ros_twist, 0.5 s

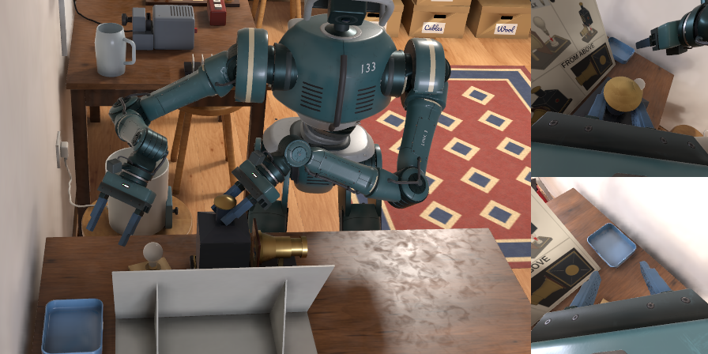R 475 -510 166, 58 -38 -72, -44 -89 12, 70. L 428 -267 197, 39 -72 -57, -87 -49 2, 35. Base. Camera 1919 -302 1314, -82 7 -56, 3 100 8

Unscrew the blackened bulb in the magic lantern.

right_twist: {linear: {x: -0.048, y: 0.016, z: 0.032}, angular: {x: 0.73, y: -0.37, z: -0.58}}
right_gripper: {position: 0.070}
left_twist: {linear: {x: 0.000, y: -0.001, z: 0.201}, angular: {x: 0.00, y: 0.00, z: 0.00}}
left_gripper: {position: 0.000}
cmd_vel: {linear: {x: 0.000, y: 0.000}, angular: {z: 0.000}}
